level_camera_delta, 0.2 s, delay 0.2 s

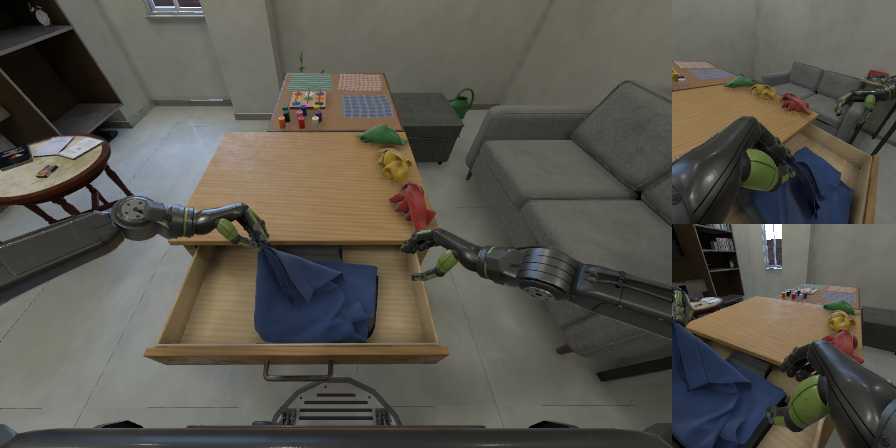R 166 463 282, -64 77 0, -17 -14 98, 50, tips 15 14 124, 21 79 125, 4 79 125, -13 80 122, -28 81 109. L -158 434 312, 68 66 -31, -52 15 -84, 0, tips 15 -36 125, 22 -51 126, 1 -50 126, -12 -47 122, -28 -49 109. Base. Head 0 50. Camera 1337, 0 77 64, 100 0 0

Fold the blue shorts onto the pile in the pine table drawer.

R500498501500500502501t500500500i500500500m500500500r500500500l500500500 L498495501497497497500t506461480i497523489m503511494r500499500l500499500 B500500500
